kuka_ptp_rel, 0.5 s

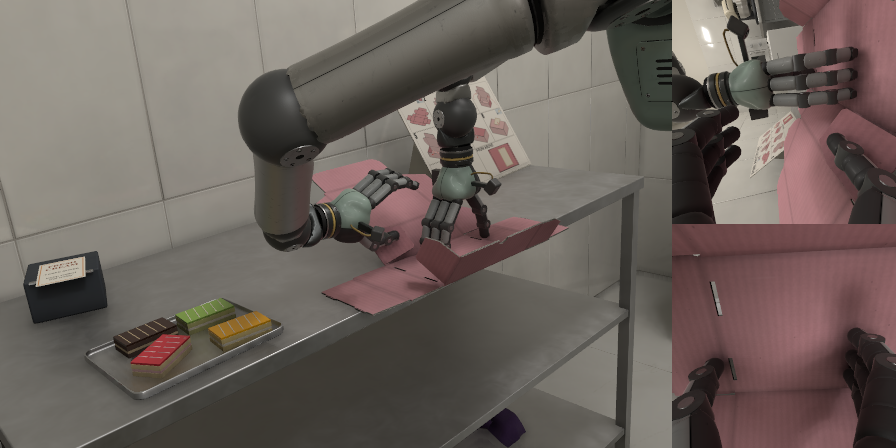R joints 88 14 -110 92 -69 -3 79, 496 -39 818, 0 0 -100, 3 100 0, 124, tips 0 -72 145, 23 70 147, 0 70 147, -23 70 146. L joints 65 45 -105 77 4 58 45, 546 73 901, -7 -99 -12, 24 10 -97, 89, tips 0 54 145, 23 -53 147, 0 -53 147, -23 -53 147. Torso joints 739. Base. Camera -222 851 1214, 74 -61 -29, -66 -75 -10

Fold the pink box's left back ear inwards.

R: GRIP(122.7)
R: SET_thumb({thumb_x 0.0, thumb_y -1.4, thumb_z -0.6})
L: PTP_REL {A1 -0.14, A2 0.32, A3 0.18, A4 0.14, A5 -0.02, A6 0.07, A7 -0.05}
L: GRIP(88.7)
